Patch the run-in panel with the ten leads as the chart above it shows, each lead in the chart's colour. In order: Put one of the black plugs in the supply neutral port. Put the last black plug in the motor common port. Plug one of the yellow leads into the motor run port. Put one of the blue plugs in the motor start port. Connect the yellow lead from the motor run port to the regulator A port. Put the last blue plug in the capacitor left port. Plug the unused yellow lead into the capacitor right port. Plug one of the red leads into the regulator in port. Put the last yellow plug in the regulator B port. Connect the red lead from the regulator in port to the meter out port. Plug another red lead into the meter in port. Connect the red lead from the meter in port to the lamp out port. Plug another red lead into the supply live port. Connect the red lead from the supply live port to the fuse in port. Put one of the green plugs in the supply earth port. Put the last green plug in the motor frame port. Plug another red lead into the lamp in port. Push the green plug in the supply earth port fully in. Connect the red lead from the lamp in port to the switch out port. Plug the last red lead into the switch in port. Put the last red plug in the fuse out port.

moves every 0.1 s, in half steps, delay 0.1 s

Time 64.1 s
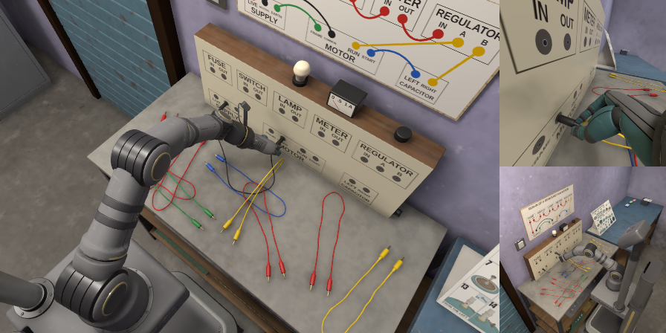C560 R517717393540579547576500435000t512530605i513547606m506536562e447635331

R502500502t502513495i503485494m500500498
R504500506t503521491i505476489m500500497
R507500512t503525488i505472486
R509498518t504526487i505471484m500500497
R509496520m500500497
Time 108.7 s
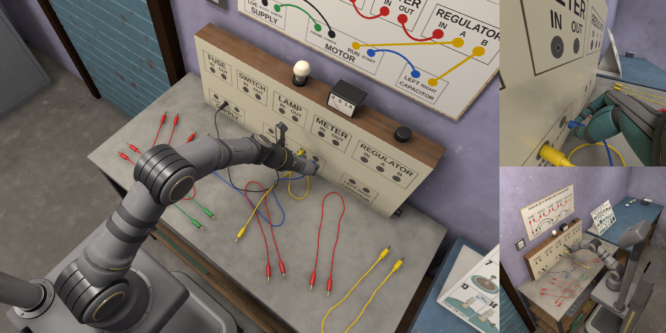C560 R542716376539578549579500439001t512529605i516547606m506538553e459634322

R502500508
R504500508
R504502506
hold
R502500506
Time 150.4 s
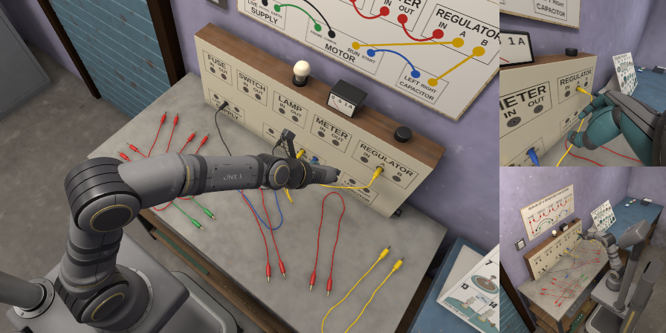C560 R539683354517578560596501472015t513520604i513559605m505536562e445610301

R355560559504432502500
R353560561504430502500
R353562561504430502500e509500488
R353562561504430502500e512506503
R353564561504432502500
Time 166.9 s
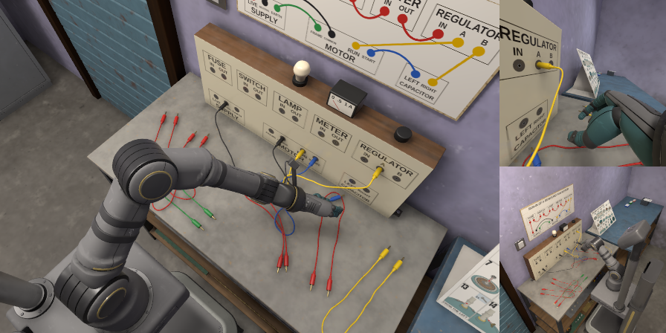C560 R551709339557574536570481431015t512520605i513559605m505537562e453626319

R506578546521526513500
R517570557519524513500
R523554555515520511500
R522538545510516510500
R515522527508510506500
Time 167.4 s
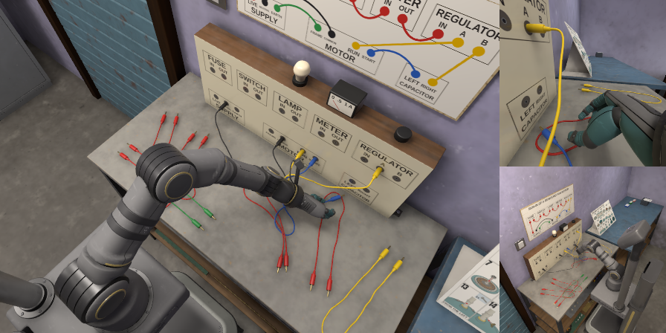C560 R552724347557574536557496418015t512520605i513559605m505537562e460637324

R509510514
hold
R502500502500500500500
hold
hold
hold
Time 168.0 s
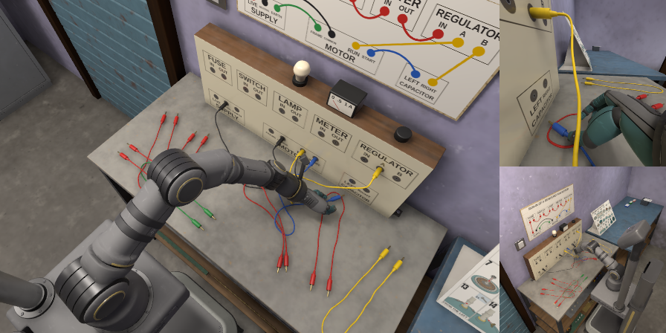C560 R554727351556574536553500415015t512520605i513559605m505537562e463641325

R510504508
R521510517
R529520525
R531528527500498500500
R525528521
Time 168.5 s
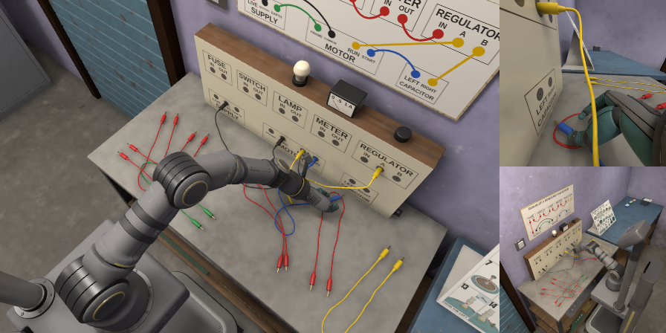C560 R557729353556575536553500415015t512520605i513559605m505537562e465644325

R519524515
R510514508
hold
hold
hold
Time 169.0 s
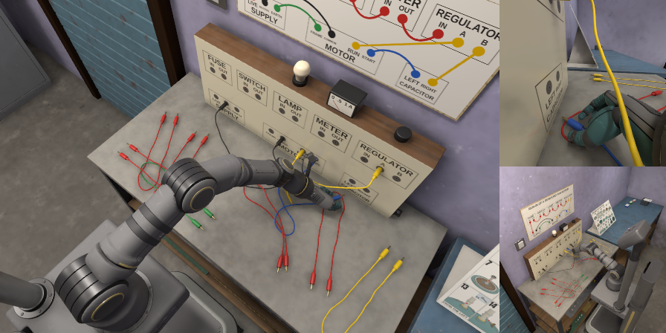C560 R560732356556574536554500416014t513521605i513559605m505537562e467650325

Rt499504500i500498500
R502504500t499506500i500496500
Rt499506500i500496500
Rt499506500i500495500
R500504498t499506499i500495500
Rt499506499i500495500
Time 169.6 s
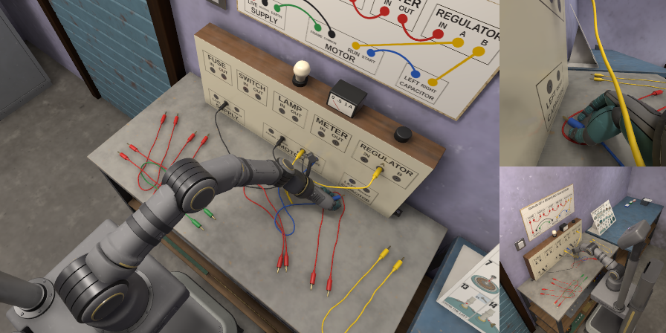C560 R560733356556574536554500416008t514525605i513555605m505537562e467651325

Rt498506499i500495500
Ri500494500
Rt499502499i500496499
Rt500506498i501491497m500500498
Rt501511496i502487495m500500497
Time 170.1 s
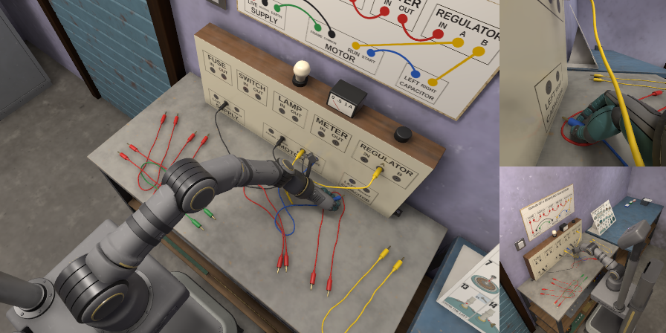C560 R560732356557574536554500416002t513529605i513552606m505537562e467651325

hold
Rt501513496i502488496m500500497
Rm500500497
R500504502
hold
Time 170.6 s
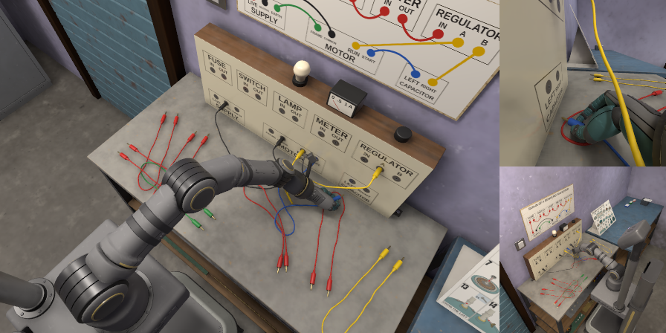C560 R560733356556574536554500416001t514530604i513550605m505537558e467651325

Rt500512496m500500497
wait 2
R498500498m500500498
R494492492
R485480481
R477466469t500510497i501489496m500501499
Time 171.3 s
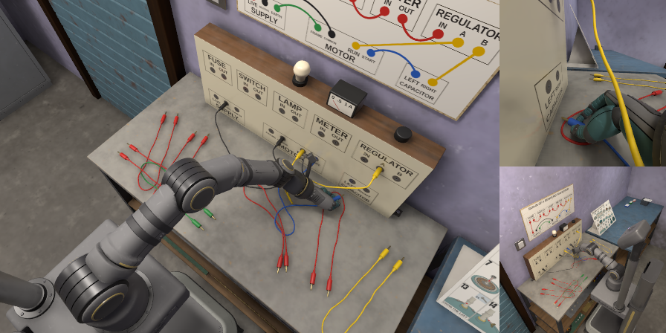C560 R559733356556574536554500416001t514530604i513551606m506537554e467650325

R475456469t501506498i501493498
R475452473496496498500t501505498i501494498
R479442479488482493500m500500501
R485432481475468485500m500499502
R508440490467456482500
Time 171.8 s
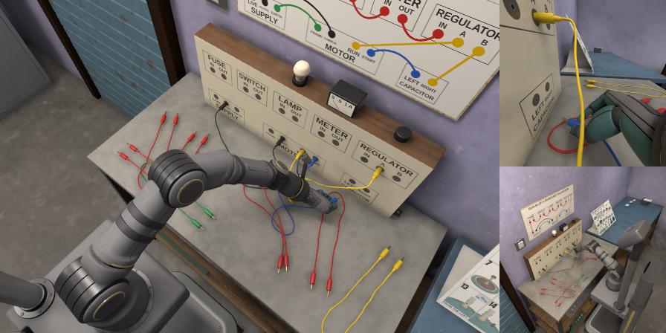C560 R555725350556574536556498417002t514530604i513551606m506538553e463640324

R534456500465454480500
R551480516473462485500t500506499
R549494526482476491500
R533500522492488494500
hold
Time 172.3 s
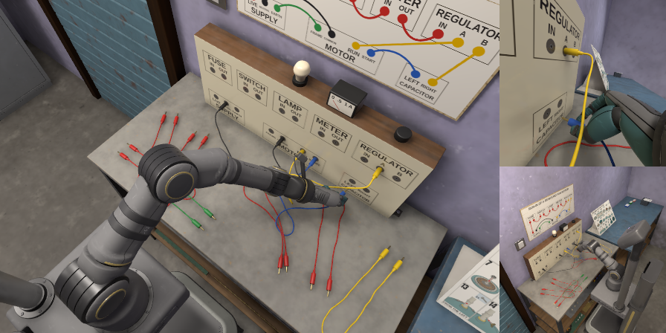C560 R560717351555575537575476438002t513529605i513551605m506537555e460637325

hold
hold
hold
R502500502498492502500t500507498i501492498
R504500504496486502500t500508498
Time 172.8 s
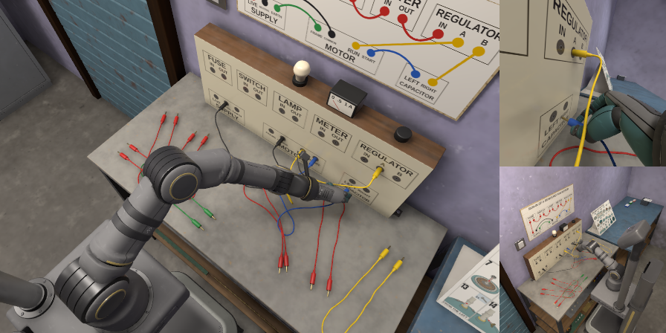C560 R562717353555575537575474440002t513529605i513551605m506537555e461639325

R508498508496482504500m500501499
R511498514496484502500t500508497i501491497e502504502
R513498515498490502500
R513500515
R511500514
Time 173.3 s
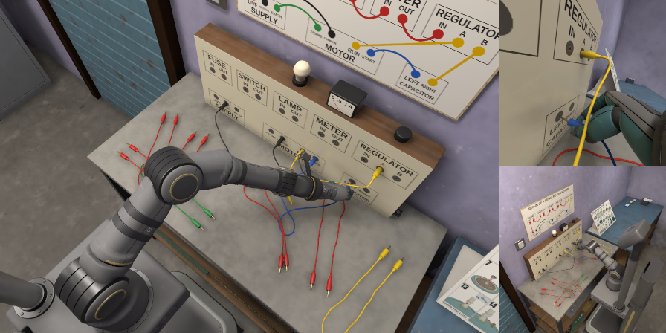C560 R564717355550577540581474448002t513530604i513550605m506538554e461640325

R508500510
R506500508
hold
R502502504
R502502504
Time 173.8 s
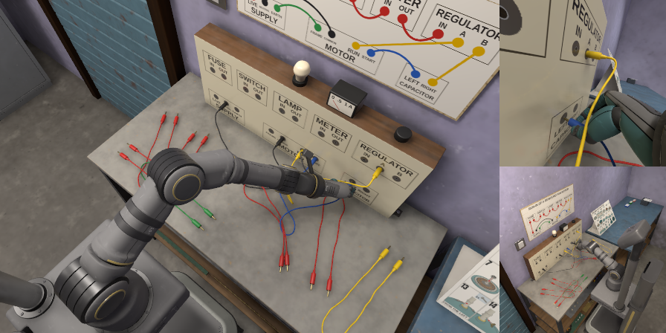C560 R565717357550577540582474448002t513529604i513550605m506538554e462641325

Rt501511497i502490497m500500499
R502500504t501512496i502488496
Rt501514496i502487496
Rt502515495i503485494
Rt502516494i503483493
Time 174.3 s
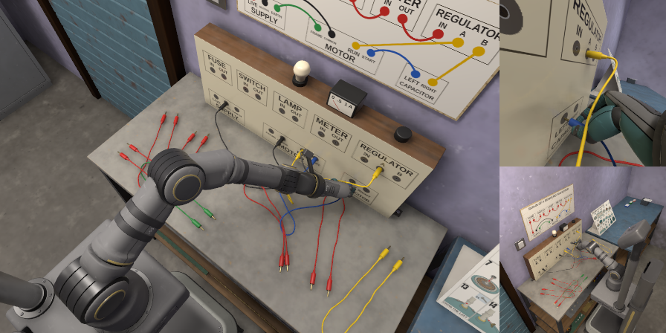C560 R565717357550577540581474448001t512530604i513550606m506538553e462642326

Rt502517494
Rt502520492i503480491
Ri504479491
R504500504
R506502504
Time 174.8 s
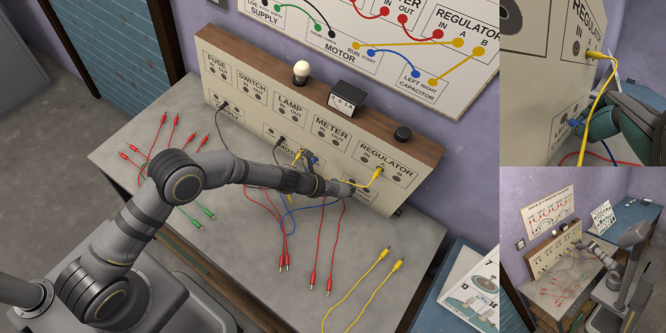C560 R565717357550577540581474448001t512531604i514550605m506538553e462642326

hold
R504504504t503520492
hold
R498502508
hold
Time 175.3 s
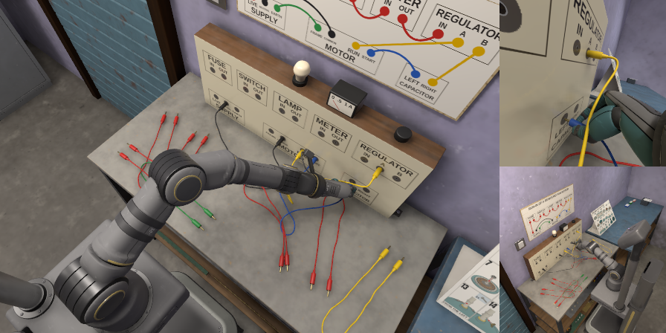C560 R566717357550577540581474448000t511531604i513550605m506538553e463642326

R498498508
hold
R502496506
hold
R504500506
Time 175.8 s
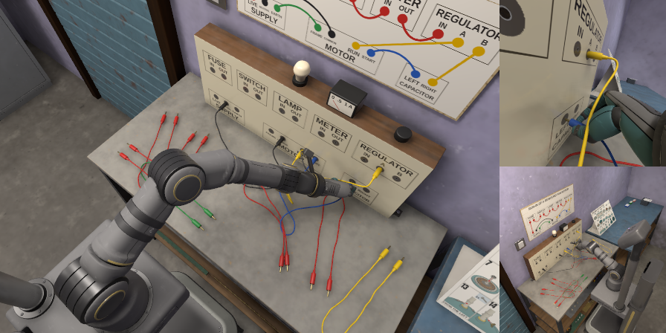C560 R566717357550577540581474448000t512531604i513550605m506538553e462642326

R504502506
hold
R504502508
hold
hold
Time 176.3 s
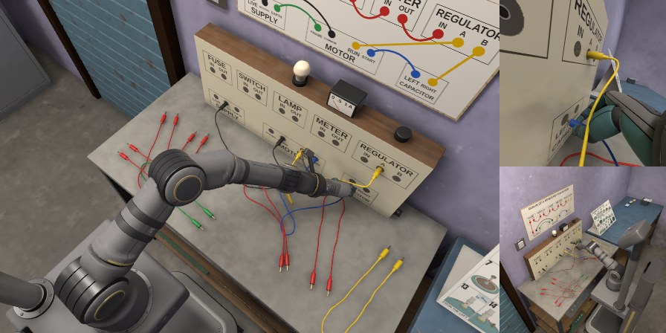C560 R566717357550577540581474448000t511531604i513550605m506538553e463642326

hold
R502502506
R502504506
R504504504
hold
R504504506
hold
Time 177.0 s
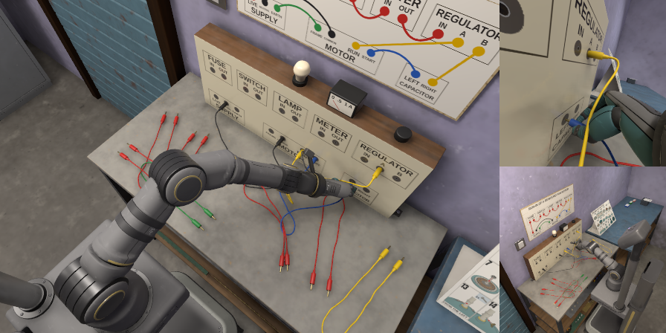C560 R566717357550577540581474448000t511531604i513550605m506538553e463642326

R502504508
R500504510
R498502510
R500500510
R500498508
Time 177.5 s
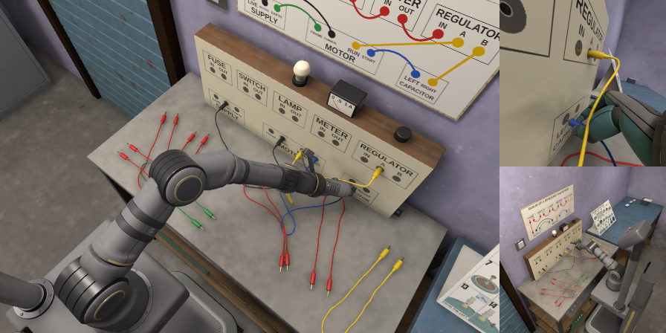C560 R566717358550577540581474448000t512531604i513550605m506538553e463643326

R504498506
hold
R506500502
R504502504
R504502506
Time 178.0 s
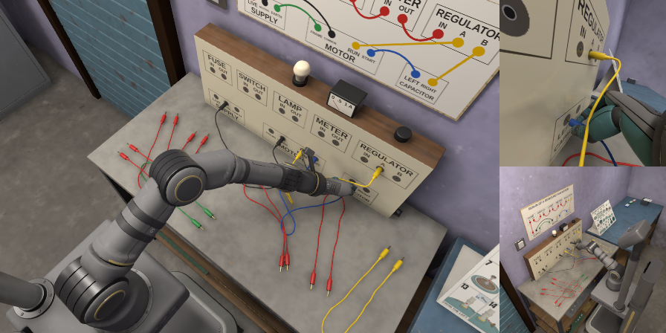C560 R566717358550577540581474448000t512531604i513550605m506538553e463643326

hold
hold
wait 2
R502502502500500500500t503514494i503485494m500500502
R498504496502506500500t502502498i501496498m500499506
R492504490502512498500t501494500i500504500m500499505
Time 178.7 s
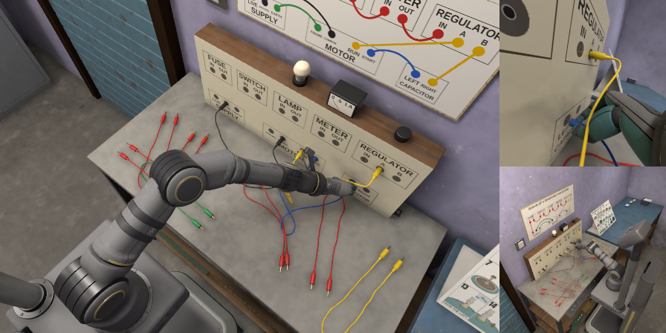C560 R566717358550577540581474448001t512531604i513550605m506538553e463643326

R485504483502520498500t501493500i499505500m500499507
R481504475502524498500t500493500i499505500
R485500479t500496500
Rt500499500i500501500
R498500494500504500500
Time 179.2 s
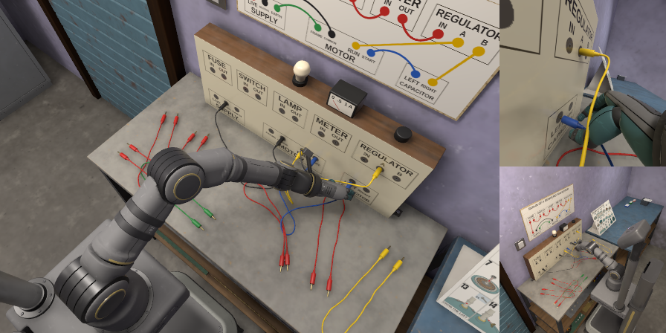C560 R564717355555576535575474439010t513523604i513555605m506536561e462642326

hold
hold
hold
R500498500t500504500i500495500
hold
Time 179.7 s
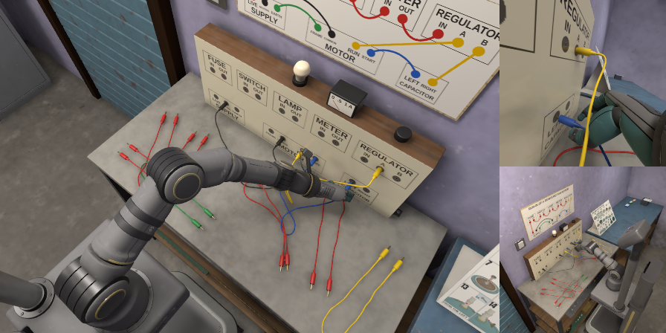C560 R564717354556576534573474437010t513523604i513555605m506536562e462642326

Ri500495500
Rt500503500i501495500
R500500500t500503500i501495500
Rt500503500i501495500
Rt499503500i500495500
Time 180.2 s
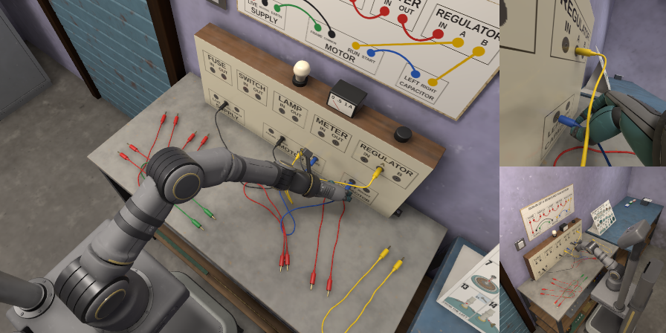C560 R564717354556576534573474437001t513528604i514548606m506536562e462642326

R500500502t500503501i500499500
R504498508t500505499i501493498
R509498514t501515495i503483493m500500498
R511498520t503523490i505474488m500500497
R509498526t504528486i506470483
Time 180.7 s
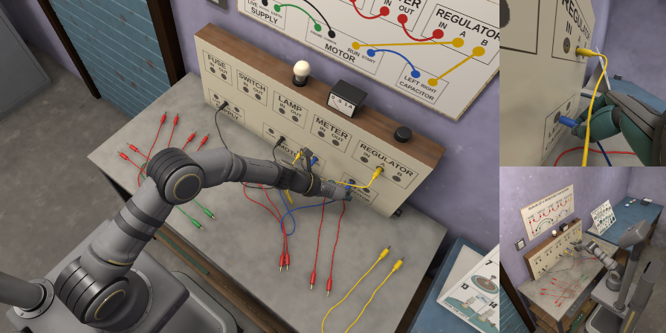C560 R564717355556576534573474437000t512531604i514546606m506536561e462642326

R505498530t504527487m500500497
R504500532m500500497
R505500528502498500500
R507500522t505526487i506470483m500500497
hold
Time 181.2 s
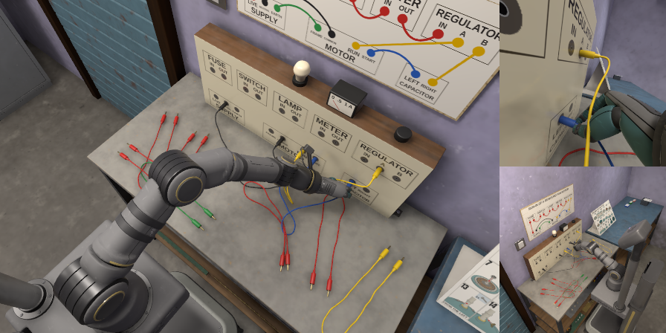C560 R565717356556576533572474436000t511533604i513546606m506536557e463643326

R505500522
Rm500501498
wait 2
R502502508t505522489i506472486
R502504498t503509496i502487494m500499504
R500504494t502493500i500505499m499500506
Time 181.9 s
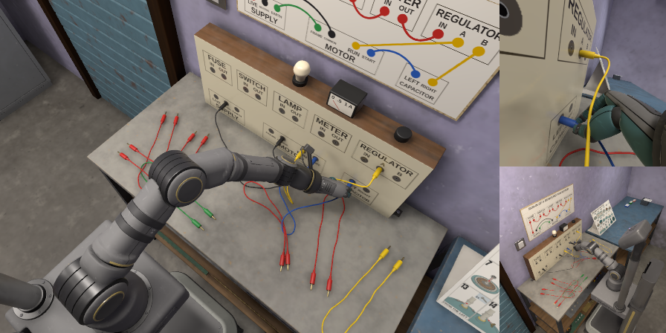C560 R564717356557576533572474436000t511533604i513547606m506537553e463643326

R498502492t501487501i499512499m499499508
R487492481t501487501i499514499
R476482461i499512500m500499503
R467468427504502502500t500496500i500504500m500500501
R461462398508504506500
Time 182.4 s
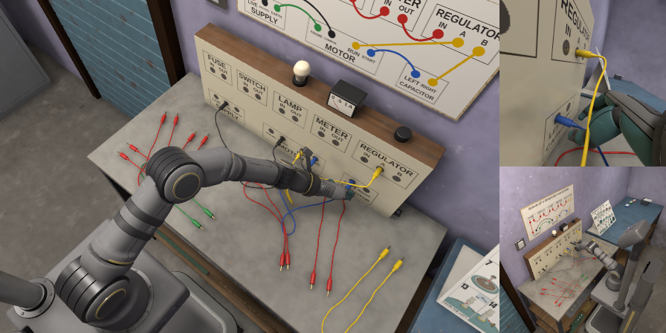C560 R563716354556575534573474437015t513520605i513559605m505536562e461640326

R476464373512504509500t500501500i500498500
R498472364515506511500
R532484362517506511500
R560496369517506511500
R580510378517506511500
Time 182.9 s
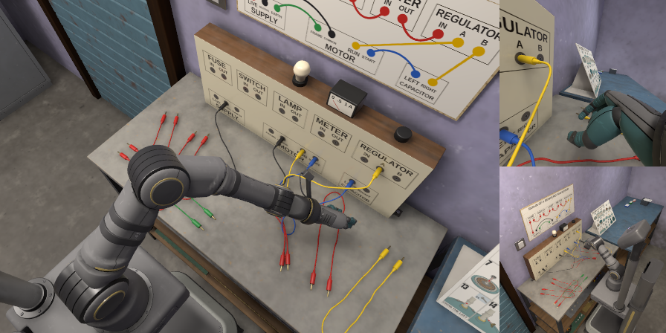C560 R560710331553575539572483433015t513520605i513559605m505536562e459627316

R591526390515506511500
R592554412515506511500
R585578434514506509500
R566588463512504507500
R545580486
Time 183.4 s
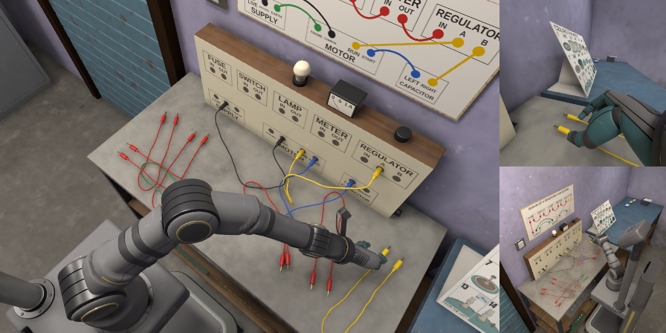C560 R577716310549575545570496429015t513520605i513559605m505536562e474634303

R524552501
R510528504
R502508504500500500500
hold
hold
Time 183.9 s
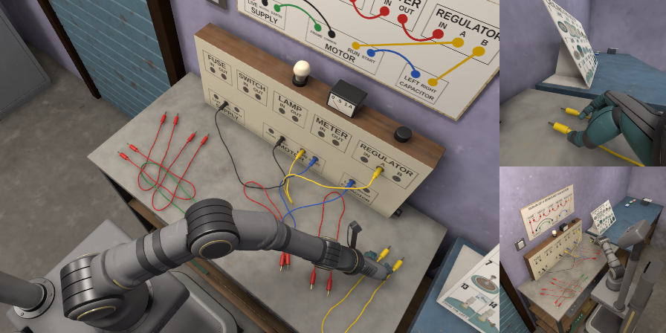C560 R583727308548574547570500428015t513520605i513559605m505536562e480644301

hold
R510504510
R519510519500502500500
R525520527
R525526531500502500500
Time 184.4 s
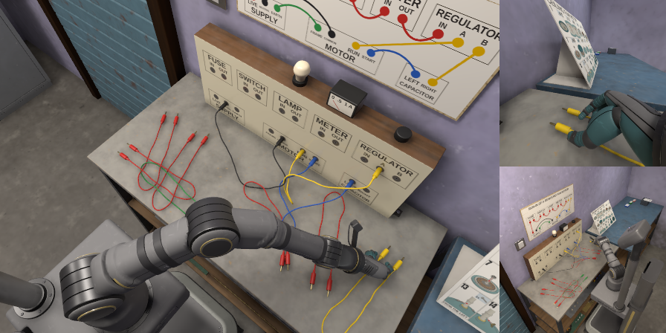C560 R584728309548574546570500428015t513520605i513559605m505536562e480646303

R521528527
R515524519
hold
R502506504
hold
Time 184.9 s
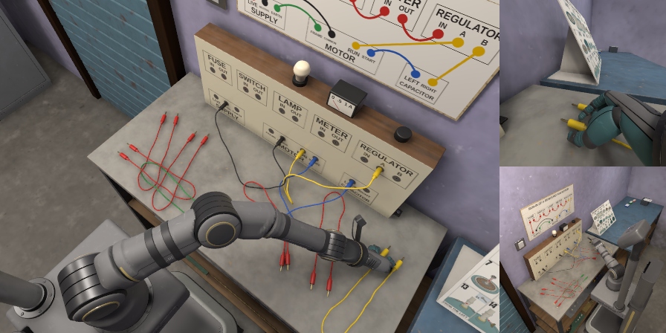C560 R588733314548574546569500428015t513520605i513559605m505536562e480656310

hold
Rt499505500i500496500
R500502500
R502504500i500496500
Rt499505500i500495500
Rt499505500
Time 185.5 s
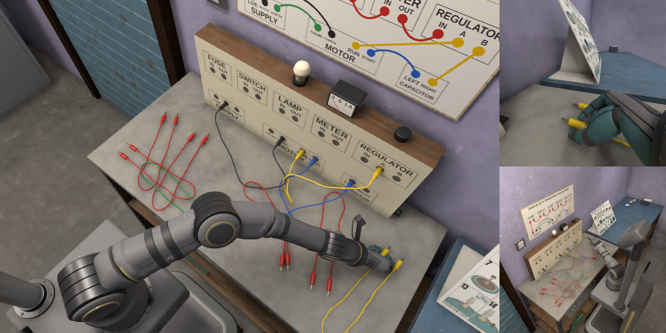C560 R588733314548574546569500428010t514524605i513556605m505536562e480656310

Rt499506500i500495500
Rt499506500i501495500
Rt499506499i501494500
Rt499502499i500498499
Rt499506498i500495498
